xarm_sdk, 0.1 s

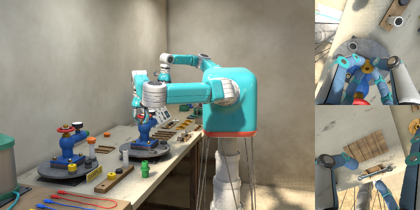R 387 -378 274, 13 1 -99, -98 -13 -13, 43, tips 0 -28 111, 92 0 112, 0 28 112, -96 0 108. L 419 179 219, -1 -1 -100, 47 88 -1, 15, tips 0 14 122, 15 0 122, 0 -15 122, -14 0 122. Base. Camera 101 1750 605, 15 -97 -19, -99 -15 -2
right.set_servo_cartesian([386.6, -377.5, 274.0, -172.4, -0.7, -82.7])
right.set_gripper_position(286)
right.move_thumb(0.0, -27.8, 111.4)
right.move_index(92.1, 0.0, 112.1)
right.move_middle(0.0, 28.1, 111.5)
right.move_ring(-96.2, 0.0, 108.4)
left.set_servo_cartesian([419.1, 178.5, 218.8, -179.2, 0.0, 151.8])
left.set_gripper_position(104)
left.move_thumb(0.0, 14.0, 122.3)
left.move_index(14.5, 0.0, 122.1)
left.move_middle(0.0, -14.8, 122.0)
left.move_ring(-14.3, 0.0, 122.2)
base.move(0.0, 0.0, 0.0)

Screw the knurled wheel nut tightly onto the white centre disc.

right.set_servo_cartesian([386.3, -377.7, 274.0, -172.5, -0.6, -82.7])
right.move_thumb(0.0, -28.0, 111.4)
right.move_index(96.0, 0.0, 108.2)
right.move_middle(0.0, 28.3, 111.5)
right.move_ring(-96.1, 0.0, 108.4)
left.set_servo_cartesian([425.0, 120.6, 240.9, -179.0, 0.1, 154.5])
left.set_gripper_position(4)
left.move_thumb(0.0, -1.7, 113.3)
left.move_index(-7.4, 0.0, 109.1)
left.move_middle(0.0, 7.1, 109.0)
left.move_ring(7.6, 0.0, 109.3)
base.move(-0.1, 0.0, 0.0)
